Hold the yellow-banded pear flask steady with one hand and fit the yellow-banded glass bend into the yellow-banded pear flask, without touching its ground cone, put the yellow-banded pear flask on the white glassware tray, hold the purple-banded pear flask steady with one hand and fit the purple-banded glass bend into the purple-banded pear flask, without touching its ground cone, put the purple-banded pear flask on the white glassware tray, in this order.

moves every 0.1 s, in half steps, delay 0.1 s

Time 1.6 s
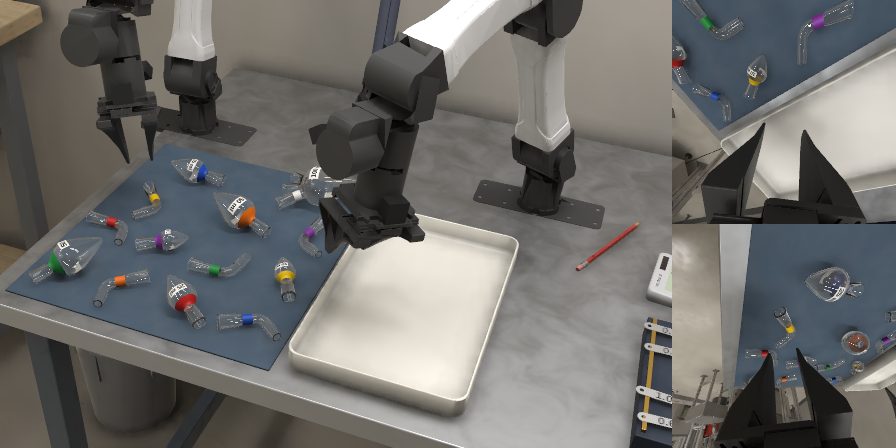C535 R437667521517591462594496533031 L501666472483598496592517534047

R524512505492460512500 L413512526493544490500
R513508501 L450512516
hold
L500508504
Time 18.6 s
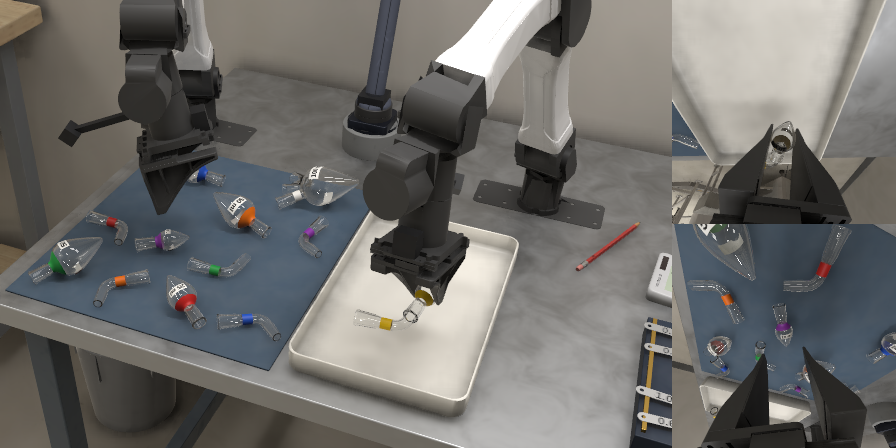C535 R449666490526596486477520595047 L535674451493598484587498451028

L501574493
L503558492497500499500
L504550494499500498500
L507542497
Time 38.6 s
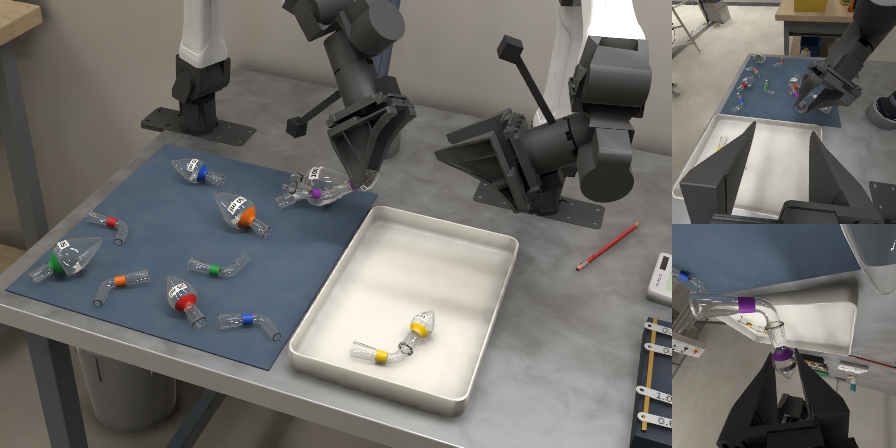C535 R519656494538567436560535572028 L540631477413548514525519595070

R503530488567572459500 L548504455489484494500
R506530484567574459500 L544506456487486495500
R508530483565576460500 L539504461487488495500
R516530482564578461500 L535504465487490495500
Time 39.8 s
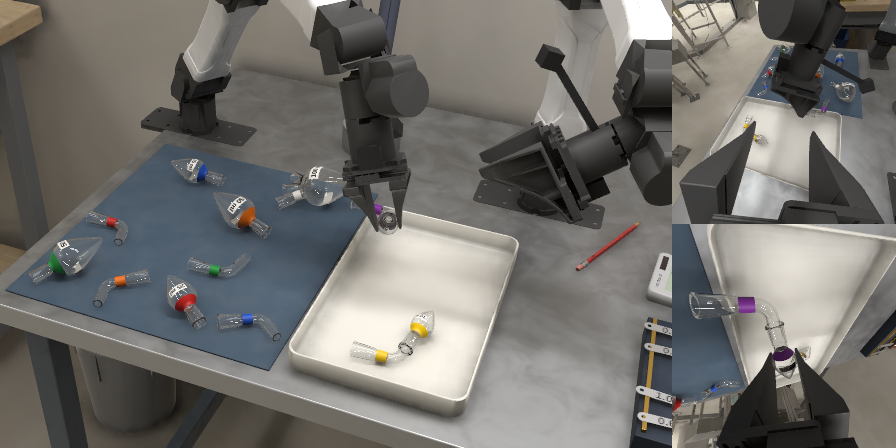C535 R529664478526588461593466486028 L550632469413549499513525596070

R524526476540564482500
R516522482531546486500
hold
hold
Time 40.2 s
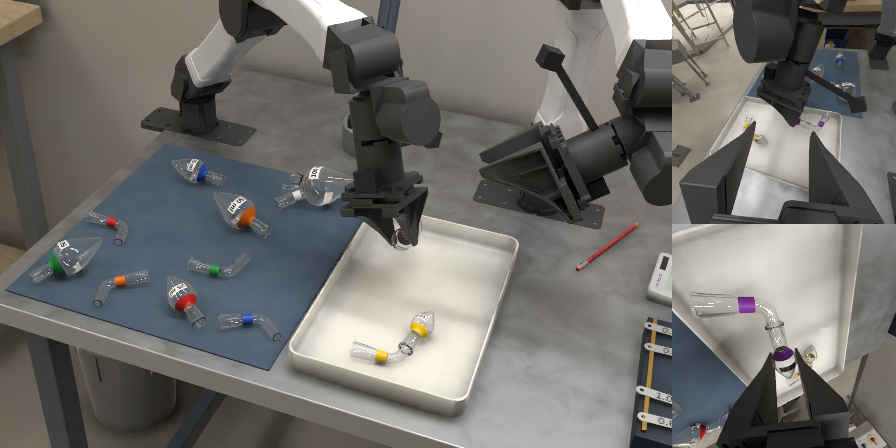C535 R532666474524591466585463462028 L550632469413549499513525596070

R500508504512512497500
hold
hold
R503540488500504500500
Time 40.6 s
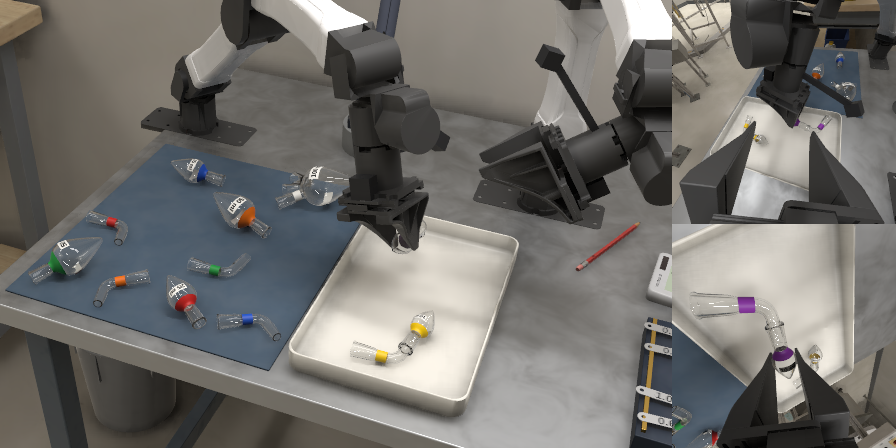C535 R532666475523592469583464456028 L550632469413549499513525596070

R503572477496504502500
R503594477
R499610483500504504500
R498600486
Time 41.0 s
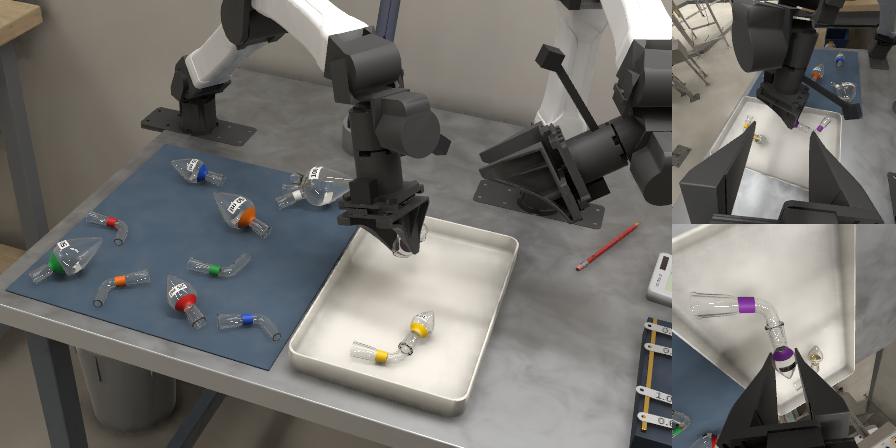C535 R532671474523592468582464456028 L550632469413549499513525596070

R498582486
R496566486498504501500
R494556492499504503500
R495550494
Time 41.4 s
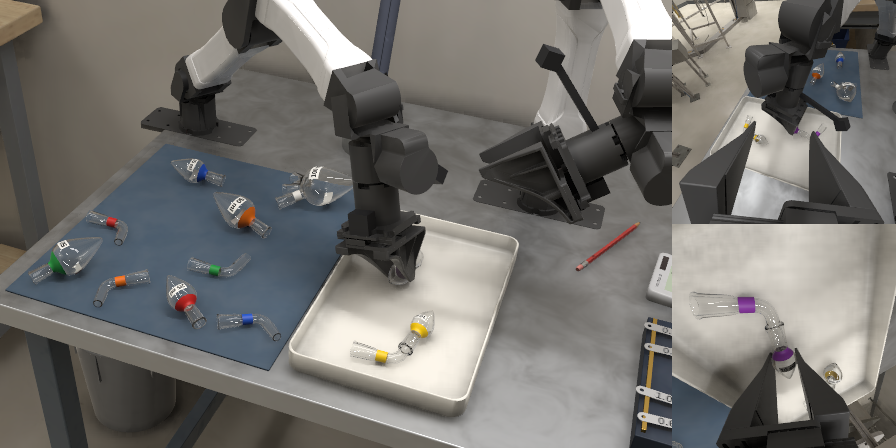C535 R532680474522593469583466455028 L550632469413549499513525596070

hold
hold
R494542496502504504500
R492538497502504505513
R493536499
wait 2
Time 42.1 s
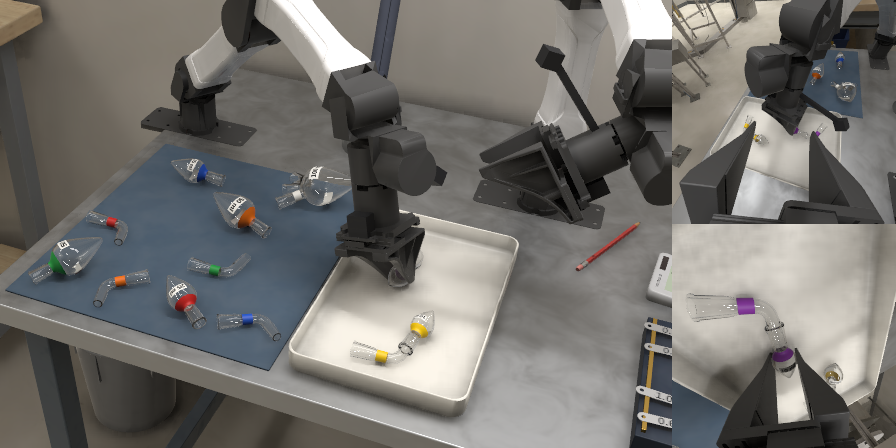C535 R532680474522592469582465455028 L550631469413549499513525596070

hold
hold
R483532505
R478486510504502509500
R472432515503502507529
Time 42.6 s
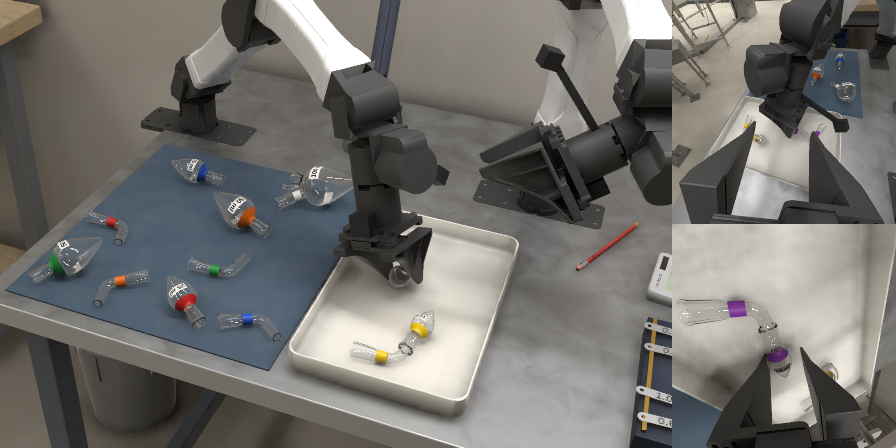C535 R533679473524592468582463456041 L550631469413549499513525596070

R468384521501502506500
R459350536
R463322540501500506500
R470310540
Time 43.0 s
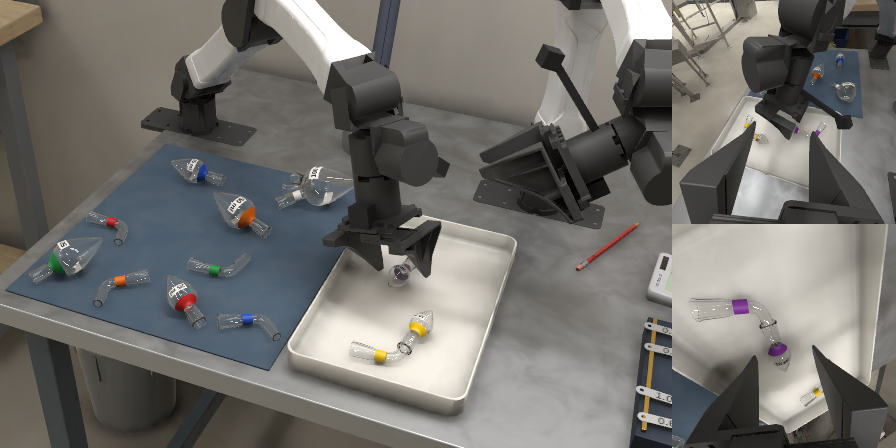C535 R531670475522593470582466454070 L550631469413549499513525596070

R475344537497500503500
R475398537502500505500
hold
hold
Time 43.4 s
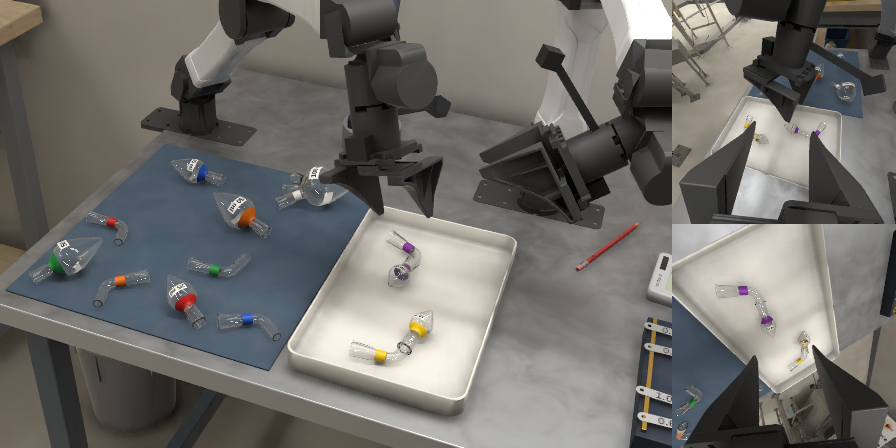C535 R531650477524591465581461456070 L550631469413549499513525596070

R483502521
R490500511505500506500
R494498505
hold
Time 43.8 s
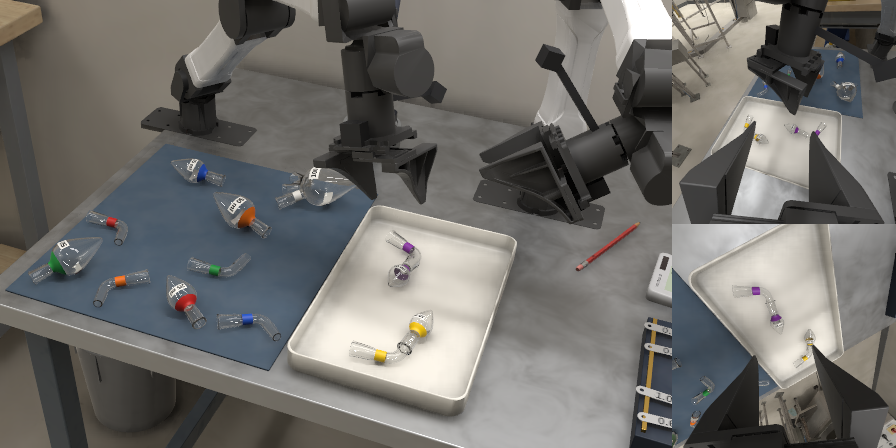C535 R528650480522593469582466455070 L550631469413549499513525596070

hold
hold
hold
hold
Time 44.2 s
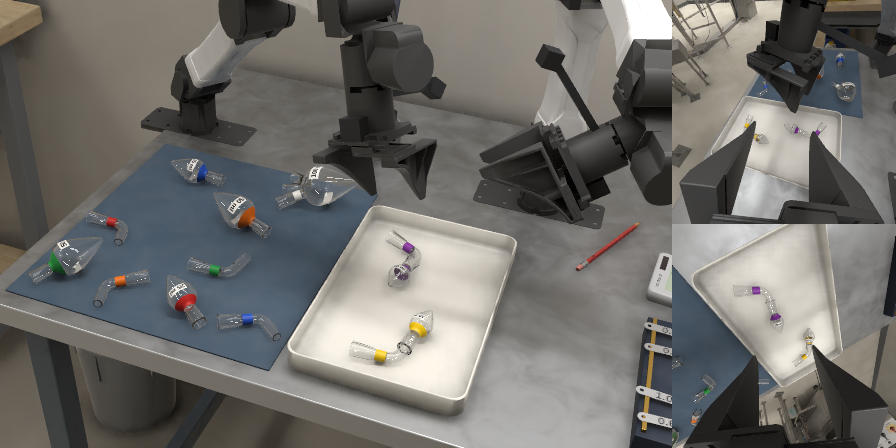C535 R528649480522592469582465455070 L550631469413549499513525596070

hold
hold
hold
hold
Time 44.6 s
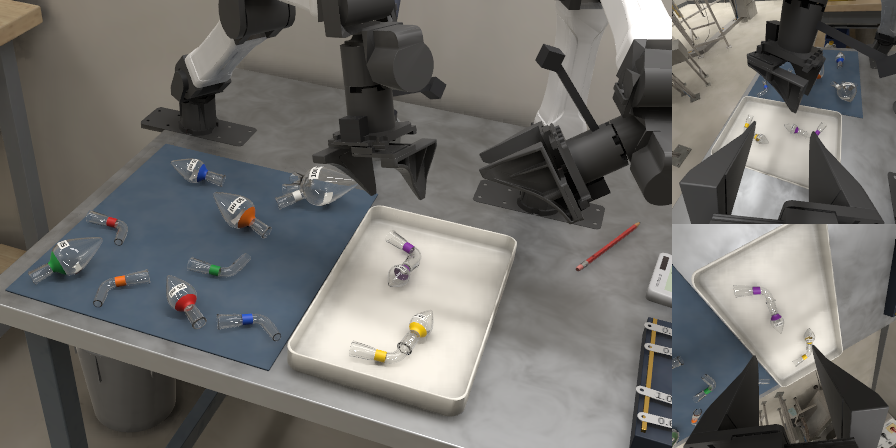C535 R528649480522592469582465455070 L550631469413549499513525596070

hold
hold
hold
hold
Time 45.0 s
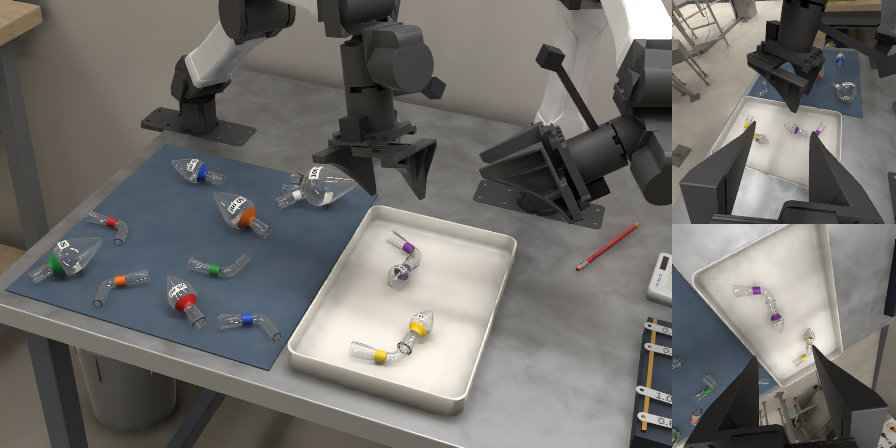C535 R528649480522592469582465455070 L550631469413549499513525596070

done
